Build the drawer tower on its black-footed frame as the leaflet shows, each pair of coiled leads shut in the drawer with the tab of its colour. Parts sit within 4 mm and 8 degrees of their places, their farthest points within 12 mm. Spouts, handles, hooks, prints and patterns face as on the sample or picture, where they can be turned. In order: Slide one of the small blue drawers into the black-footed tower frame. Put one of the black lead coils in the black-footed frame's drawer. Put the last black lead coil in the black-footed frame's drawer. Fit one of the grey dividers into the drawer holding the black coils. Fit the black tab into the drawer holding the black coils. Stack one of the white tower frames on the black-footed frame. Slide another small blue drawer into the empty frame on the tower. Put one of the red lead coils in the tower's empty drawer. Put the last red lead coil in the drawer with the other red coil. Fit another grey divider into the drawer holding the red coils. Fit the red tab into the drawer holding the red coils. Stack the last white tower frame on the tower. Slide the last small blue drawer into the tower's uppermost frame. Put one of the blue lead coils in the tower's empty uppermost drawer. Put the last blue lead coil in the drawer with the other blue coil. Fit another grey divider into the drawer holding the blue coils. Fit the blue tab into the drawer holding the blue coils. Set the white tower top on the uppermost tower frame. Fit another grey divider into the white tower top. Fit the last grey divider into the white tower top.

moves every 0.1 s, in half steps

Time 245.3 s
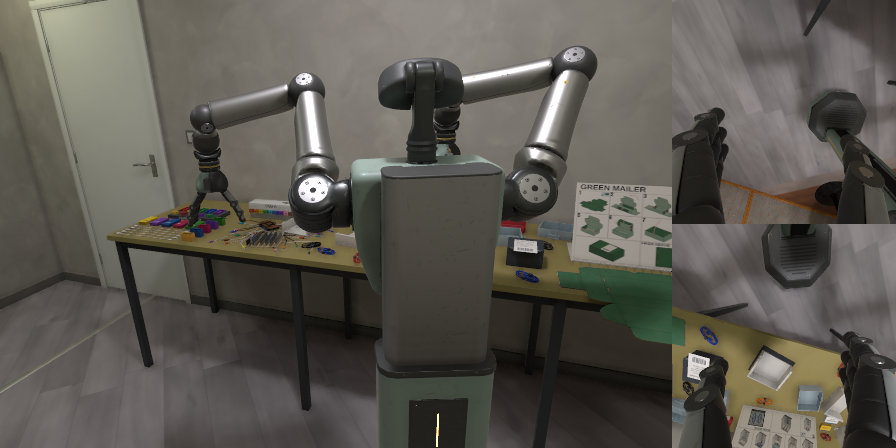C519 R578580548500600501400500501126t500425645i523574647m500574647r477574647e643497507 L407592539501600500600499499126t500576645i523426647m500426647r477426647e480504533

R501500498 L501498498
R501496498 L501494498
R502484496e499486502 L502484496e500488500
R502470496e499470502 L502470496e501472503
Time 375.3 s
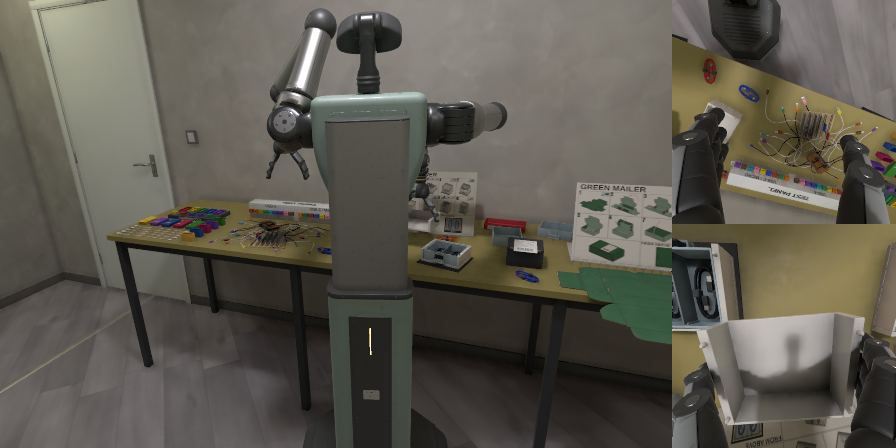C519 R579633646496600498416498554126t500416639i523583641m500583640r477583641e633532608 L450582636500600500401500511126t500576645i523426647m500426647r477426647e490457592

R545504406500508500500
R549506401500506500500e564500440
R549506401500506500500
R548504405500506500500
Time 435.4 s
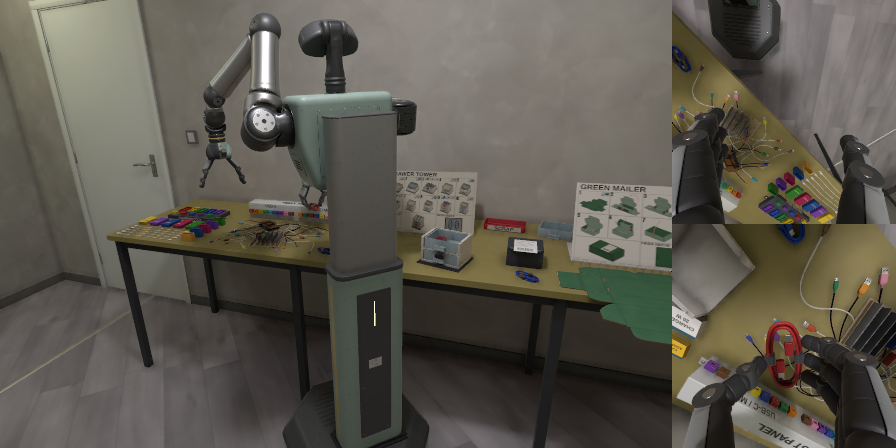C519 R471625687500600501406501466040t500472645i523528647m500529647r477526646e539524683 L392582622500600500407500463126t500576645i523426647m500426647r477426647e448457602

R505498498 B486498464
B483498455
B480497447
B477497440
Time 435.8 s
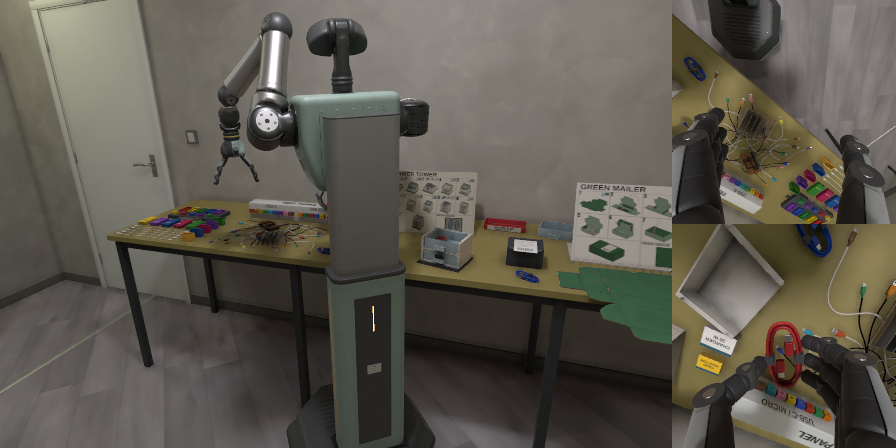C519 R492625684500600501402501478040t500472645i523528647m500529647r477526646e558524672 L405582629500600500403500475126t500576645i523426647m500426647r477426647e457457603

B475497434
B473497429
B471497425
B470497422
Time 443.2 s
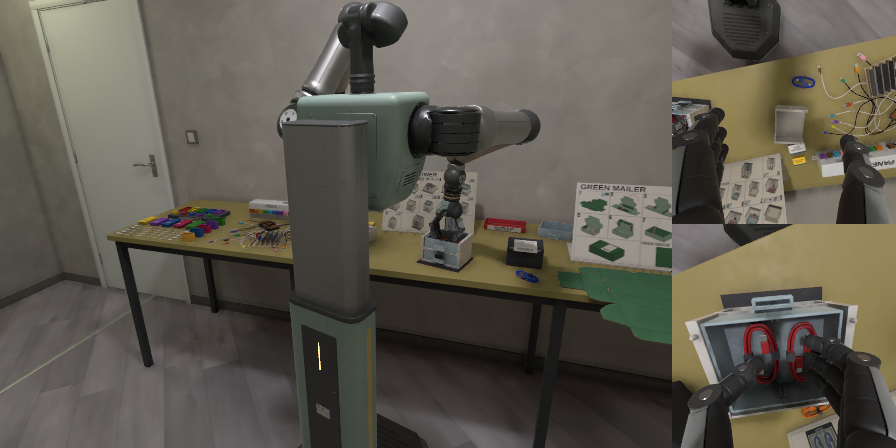C519 R599639608493600507422490561047t500468645i523531647m500532647r477532647e630535541 L503582634500600500420500560126t500576645i523426647m500426647r477426647e515457577

R513500490t500498500
R511500489500500500500
R508500492
Rt500497501
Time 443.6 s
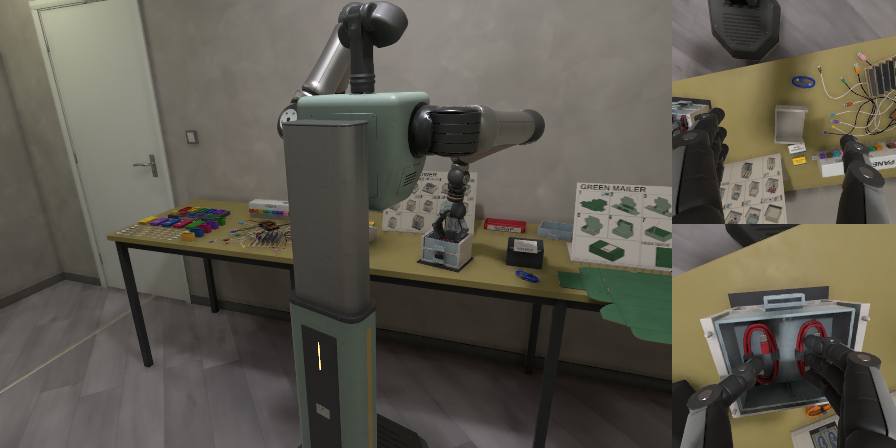C519 R601639606493599507421490561047t500468644i523531647m500532647r477532647e631535540 L503582634500600500420500560126t500576645i523426647m500426647r477426647e515457577

R499494497
R499486497
R497468497t500499500
R490452494499500497500t500501500
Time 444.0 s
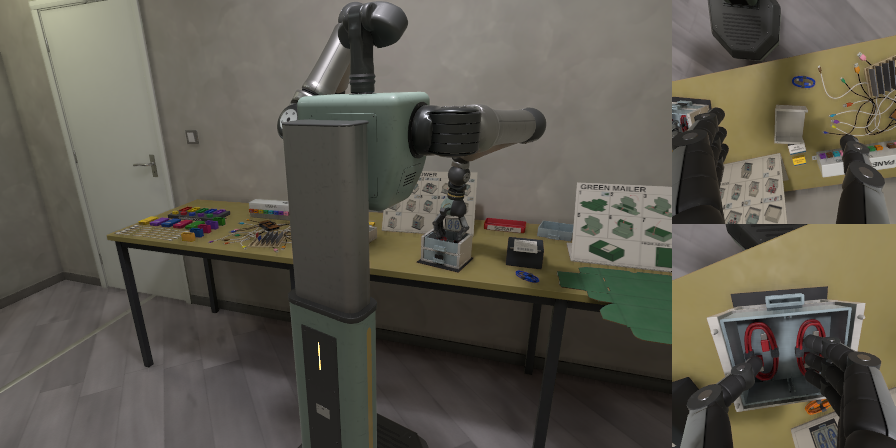C519 R601636606492599507421490561049t500465645i523531647m500532647r477532647e632533539 L503582634500600500420500560126t500576645i523426647m500426647r477426647e515457577

R475454488493500491500
R462464482489500485500
R471480486490500487500
hold
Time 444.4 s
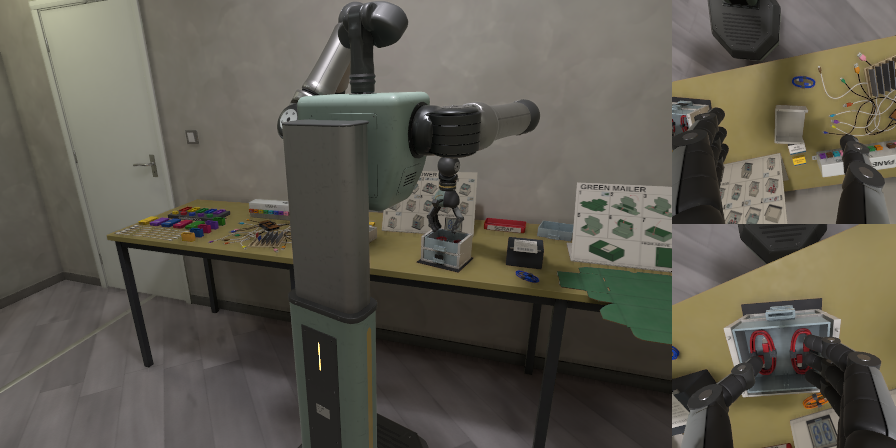C519 R596629603501600501421500561048t500466645i523531647m500532647r477532647e628528543 L503581634500600500420500560126t500576645i523426647m500426647r477426647e515457577

hold
hold
hold
hold
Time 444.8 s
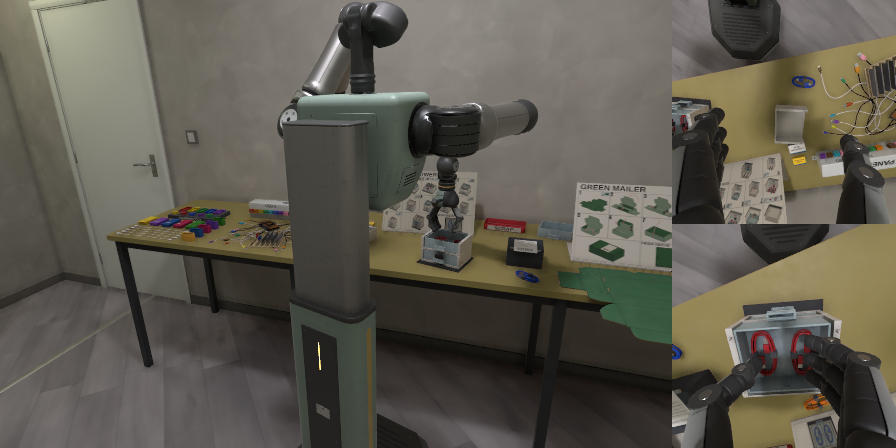C519 R596629603501600501421500561048t500466645i523531647m500532647r477532647e628528544 L503582634500600500420500560126t500576645i523426647m500426647r477426647e515457577

hold
hold
R510504502505500504500
R524510505507500509500
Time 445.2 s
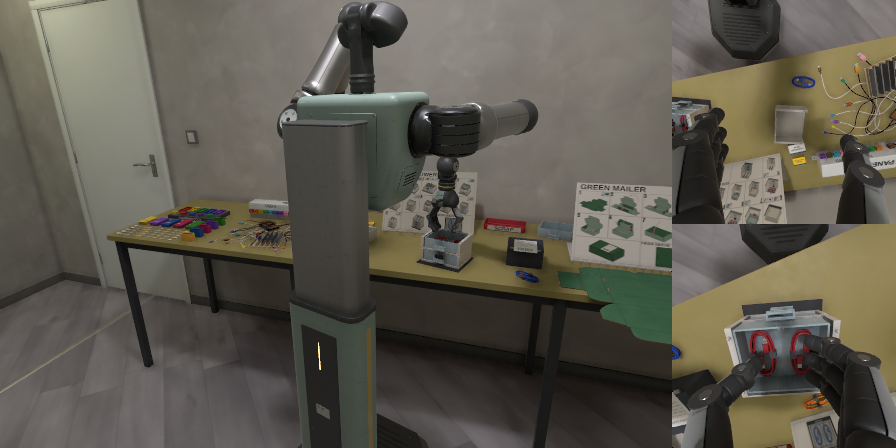C519 R596629603500600502421499561048t500466645i523531647m500532647r477532647e629528543 L503582634500600500420500560126t500576645i523426647m500426647r477426647e515457577

R532522507508500512500
R532530507509500510500e518516477
R518532503506500507500
R504528502
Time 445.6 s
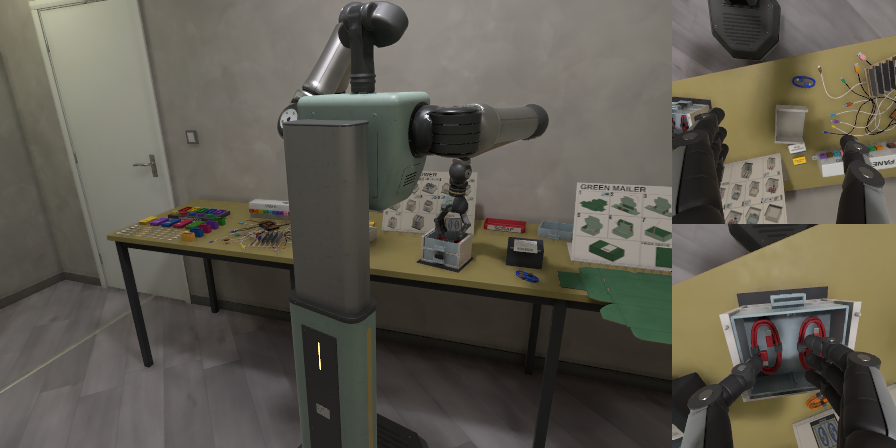C519 R603635605493599507421490561048t500466645i523531647m500532647r477532647e633532538 L503581634500600500420500560126t500576645i523426647m500426647r477426647e515457577

R494522500
R493514501
R496508500
R498504499
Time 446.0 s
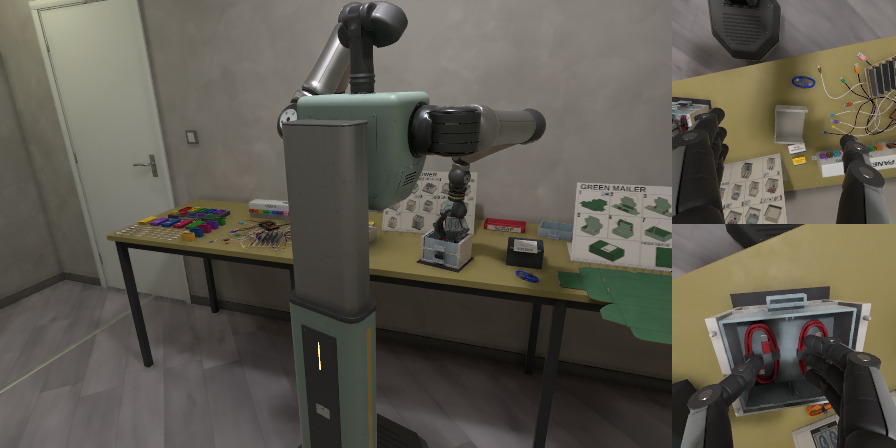C519 R602639606492599507421490561048t500466645i523531647m500532647r477532647e632534539 L503582634500600500420500560126t500576645i523426647m500426647r477426647e515457577

R498502499
R496502498
hold
R498500499
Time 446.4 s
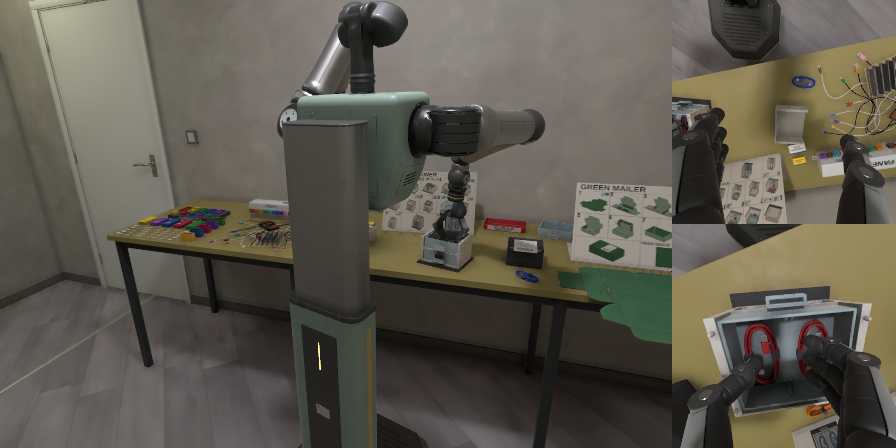C519 R602639606493599507421490561048t500466645i523531647m500532647r477532647e632534540 L503581634500600500420500560126t500576645i523426647m500426647r477426647e515457577

R498496499
R496488498
R495468496
R492450492499500497500
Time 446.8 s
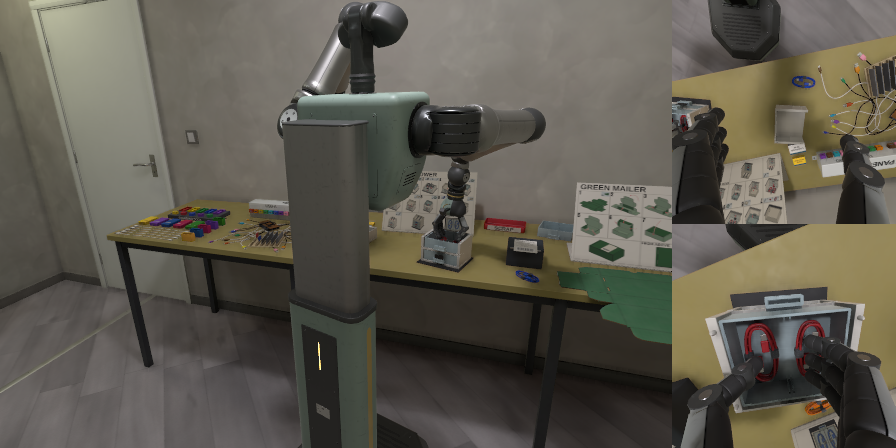C519 R601637606492599507421490561048t500466645i523531647m500532647r477532647e632533539 L503582634500600500420500560126t500576645i523426647m500426647r477426647e515457577

R478452485493502491500
R465466479489500485500
R473482487492500488500
hold
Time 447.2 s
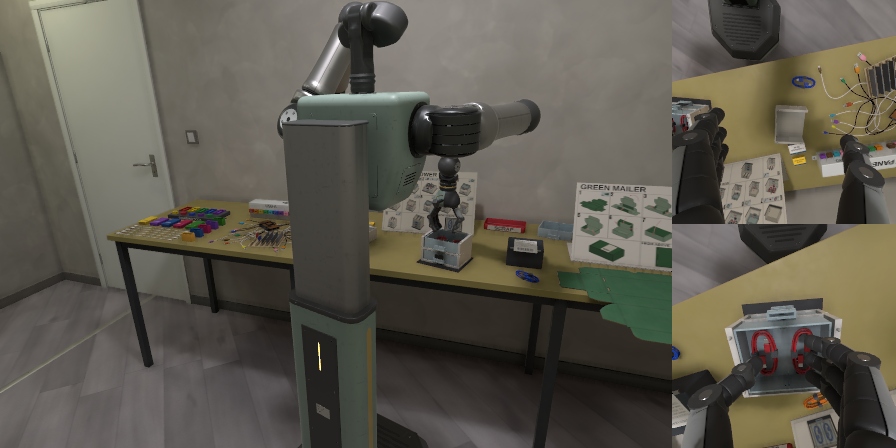C519 R596629603501600502421499562048t500466645i523531647m500532647r477532647e629528543 L503581634500600500420500560126t500576645i523426647m500426647r477426647e515457577

R499498497498500499500
R502498496
hold
hold
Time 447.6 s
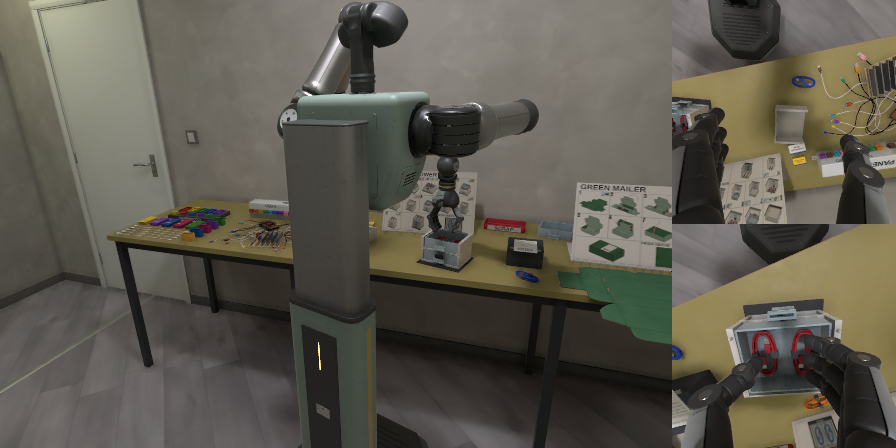C519 R596629603501600501421500562048t500466645i523531647m500532647r477532647e628528543 L503582634500600500420500560126t500576645i523426647m500426647r477426647e515457577

hold
hold
R510504502503500503500
R524512505507500509500
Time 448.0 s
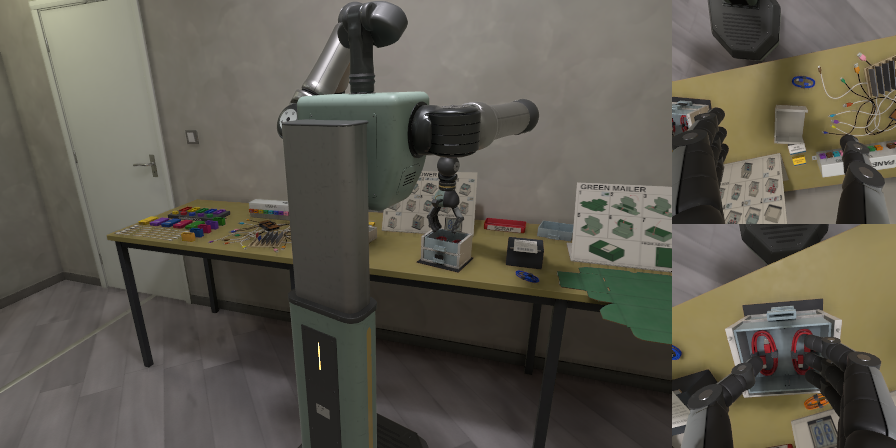C519 R597629603500600502421499562048t500466645i523531647m500532647r477532647e629528543 L503582634500600500420500560126t500576645i523426647m500426647r477426647e515457577

R529522508509500510500
R527530507509500510500
R516530504506500507500
R504528500
